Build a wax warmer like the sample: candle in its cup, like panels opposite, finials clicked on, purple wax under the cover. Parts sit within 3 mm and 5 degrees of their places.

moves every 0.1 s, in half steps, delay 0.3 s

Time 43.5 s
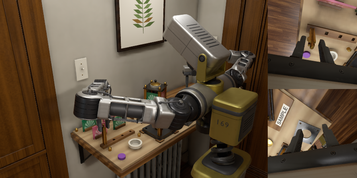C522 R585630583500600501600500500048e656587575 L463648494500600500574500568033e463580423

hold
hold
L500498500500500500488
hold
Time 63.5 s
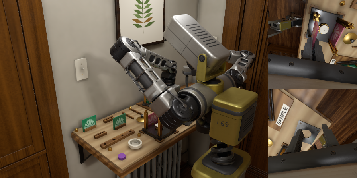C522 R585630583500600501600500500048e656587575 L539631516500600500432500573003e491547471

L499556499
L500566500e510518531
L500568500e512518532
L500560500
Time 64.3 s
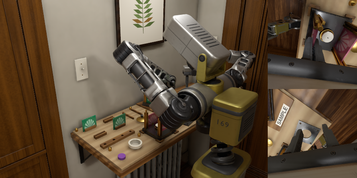C522 R585630583500600501600500500048e656587575 L539650516500600500432500573003e493552480

hold
hold
L500500500500500500514
hold
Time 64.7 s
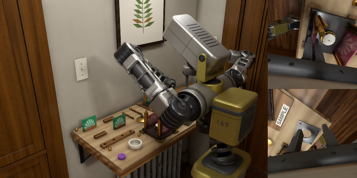C522 R585630583500600501600500500048e656587575 L539653516500600500432500573003e493554482

hold
hold
L500496500500500500504
L500482500
L497462500
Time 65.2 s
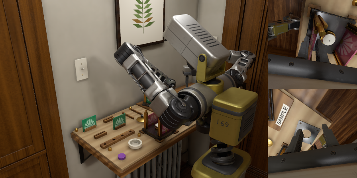C522 R585630583500600501600500500048e656587575 L539653516500600500432500573017e493554482

L485434505
L465416512
L433426526
L403450536
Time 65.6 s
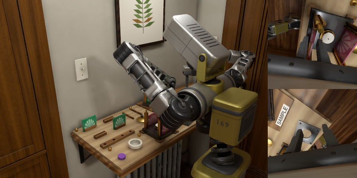C522 R585630583500600501600500500048e656587575 L539649516500600500432500574021e492553480

L386476543e460520464
L379494544e465526476
L379500544e468532487
L376504544e473534494
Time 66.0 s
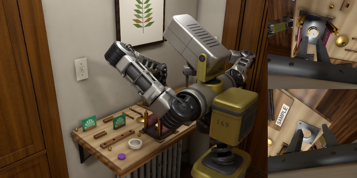C522 R585630583500600501600500500048e656587575 L526634521500600500432500574021e484551468

L379516544
L385532544
L406552536
L432566525
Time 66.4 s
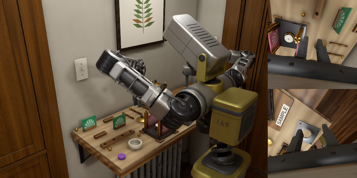C522 R585630583500600501600500500048e656587575 L500634530500600500432500573021e477558465

L465558514
L489540506
L500518503
hold
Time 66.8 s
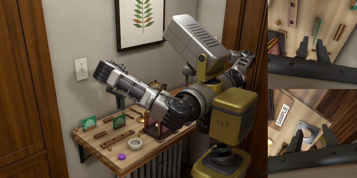C522 R585630583500600501600500500048e656587575 L479644537500600500432501573021e473569468

hold
hold
L500518500
L501534501
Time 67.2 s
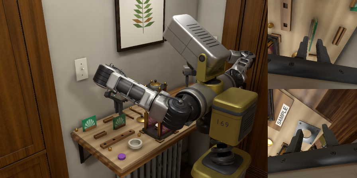C522 R585630583500600501600500500048e656587575 L478649538500600500432500573021e473572470

L501542501
L500538500500500500490
L499528499e500510506
L500518500e502504504
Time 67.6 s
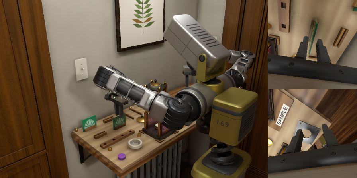C522 R585630583500600501600500500048e656587575 L478653539500600500432500574021e473573470

Le502500504
L500502500
hold
L500500500500500500489
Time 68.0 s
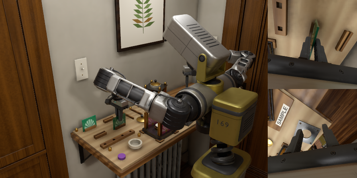C522 R585630583500600501600500500048e656587575 L478659538500600500432500574011e473576472

hold
hold
hold
hold
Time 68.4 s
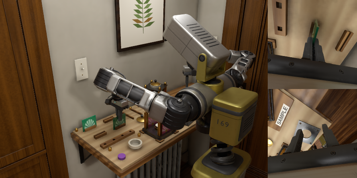C522 R585630583500600501600500500048e656587575 L478659538500600500432500573003e473576472

hold
L500484500
L500464500500502500500
L507436498500506500500
L521416498499514499500
L545402495499532499500
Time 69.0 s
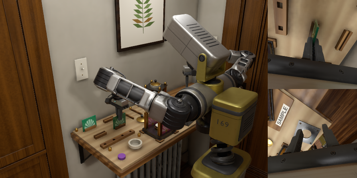C522 R585630583500600501600500500048e656587575 L478657539500600500432500574003e473575472

L572400495500552500500
L596408492500568500500e525450496
L610420489500578500500e529456504
L614446490500584500500e525472514
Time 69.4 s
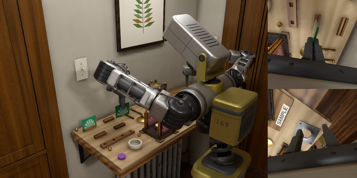C522 R585630583500600501600500500048e656587575 L485638538500600500446500584003e474568469

L614474490499584499500e524486524
L614492490499584499500
L614498490499582499500
L609500490500578500500
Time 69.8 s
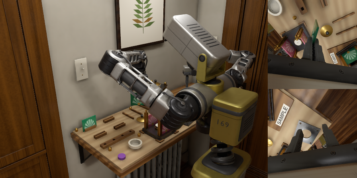C522 R585630583500600501600500500048e656587575 L508624536500600500502500600003e479559469

L596502490500570500500
L569502492500550497500
L541502497500532497500e516500518
L517502499
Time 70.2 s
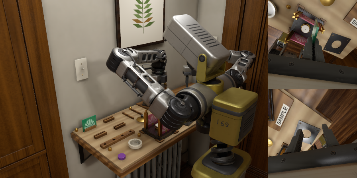C522 R585630583500600501600500500048e656587575 L532623534499600500558500581003e485558477

L508500500500504500500
L503500500
hold
hold
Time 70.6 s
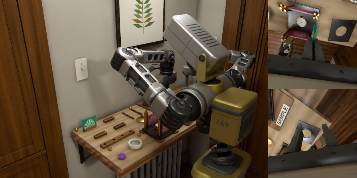C522 R585630583500600501600500500048e656587575 L540624533500600500574500568003e489559482

L497504500
L497510500500498500500
L500518500
L500526500
L500530500
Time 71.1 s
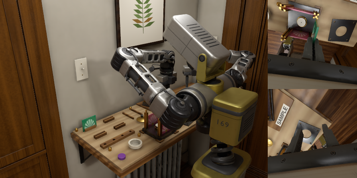C522 R585630583500600501600500500048e656587575 L540624533500600500574500568003e489559482

L500526500
L500516500
hold
hold
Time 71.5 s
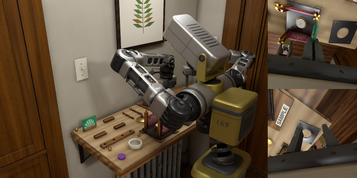C522 R585630583500600501600500500048e656587575 L540630533500600500573500568003e489561483

hold
L500516500
L501536501
L501556501
L500566500501500501500
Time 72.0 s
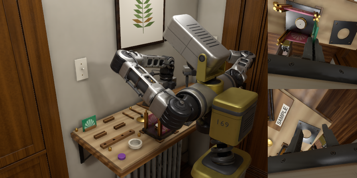C522 R585630583500600501600500500048e656587575 L540631533500600500573500568003e489562484

L500568500
L500562500e504522514
L500546500
L500528500
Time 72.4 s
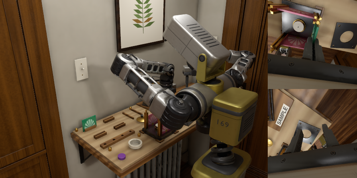C522 R585630583500600501600500500048e656587575 L540642533500600500573500568003e488567487

L500514500
L500508500
hold
hold
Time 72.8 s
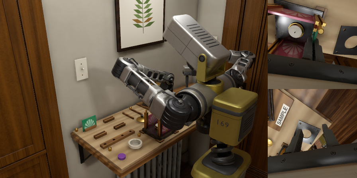C522 R585630583500600501600500500048e656587575 L540652533500600500573500568003e489571489

L500500500500500500514
hold
hold
hold
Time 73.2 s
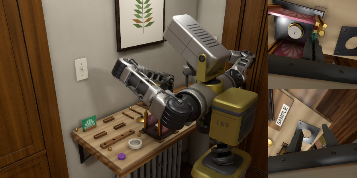C522 R585630583500600501600500500048e656587575 L540653533500600500573500568003e489571489

L500498500500500500504
L500482500
L497462500
L489434501500496500500
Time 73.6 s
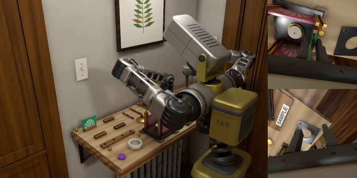C522 R585630583500600501600500500048e656587575 L540653533500600500573500568021e489571489

L473416500500488500500
L441428500500474500500
L407452502500460500500
L384476503500450500500e457490443
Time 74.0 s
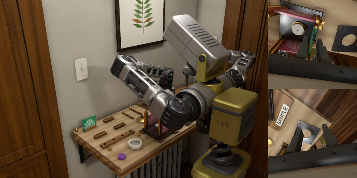C522 R585630583500600501600500500048e656587575 L538643533500600500572500570021e488568487

L376494503500446500500e460498445
L373500504500444500500e465506449
L371502502500444500500e469510456
L371500502500444500500
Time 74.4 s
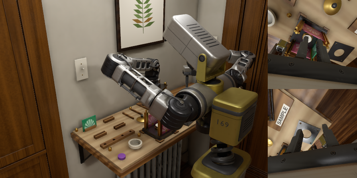C522 R585630583500600501600500500048e656587575 L518634533500600501547499588021e480563475

L374500502500444500500
L374502502499446501500
L373502504499446501500
L371502502500444500500
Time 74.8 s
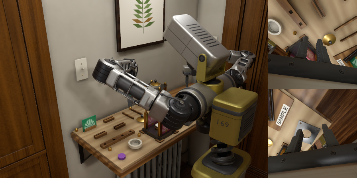C522 R585630583500600501600500500048e656587575 L490634534501600501507499600021e473565466

L373502501500444500500
L380514499499446501500
L389530497500448503500
L413552494501458501500
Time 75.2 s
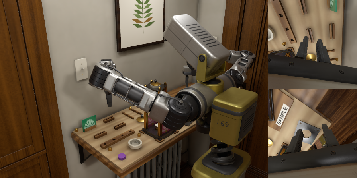C522 R585630583500600501600500500048e656587575 L466634534501600500471500596021e470570463

L439564496501470501500
L462556506
L478538515500496500500
L491518513
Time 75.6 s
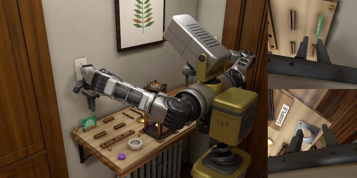C522 R585630583500600501600500500048e656587575 L441642533501600500436500577021e469578467

hold
hold
hold
L500516500500500503500
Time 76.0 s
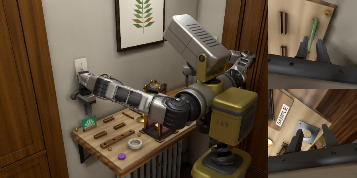C522 R585630583500600501600500500048e656587575 L437649535501600500433501574021e471585472

L500534500
L499542499499498501500
L499538499499498501490
L500528500e502508504
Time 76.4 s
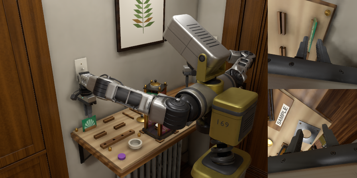C522 R585630583500600501600500500048e656587575 L437651535500600500433500574021e470585472

L501516501e503502506
L500506500
L500502500
hold
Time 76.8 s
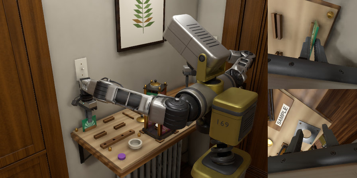C522 R585630583500600501600500500048e656587575 L437658535499600500432500573011e470588473

L500500500500500500489
hold
hold
hold
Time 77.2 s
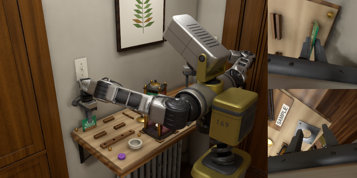C522 R585630583500600501600500500048e656587575 L437659535499600500432499573011e471589473

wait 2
L500480500
L503458497500502500500
L519426488500506500500
L540404477500512500500
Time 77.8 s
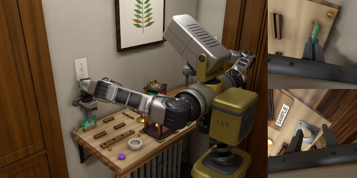C522 R585630583500600501600500500048e656587575 L437659535499600500432500573003e471589473

L561390483501530499500
L579392493500548497500
L602408492499560499500e510436466
L621428480499566499500e509442460
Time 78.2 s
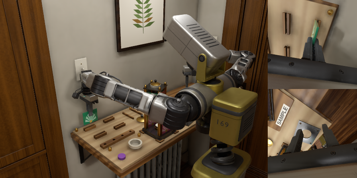C522 R585630583500600501600500500048e656587575 L441645533498600500436499576003e469579467

L630458472499568499500
L632484471499570499500
L630498472499570499500
L630500472500570497500e507484495
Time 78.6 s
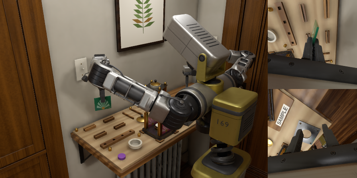C522 R585630583500600501600500500048e656587575 L462625530499600500471499596003e470565458

L633500472500570497500
L632500474499568499500
L626500474499566499500
L613502476500560497500e519488533
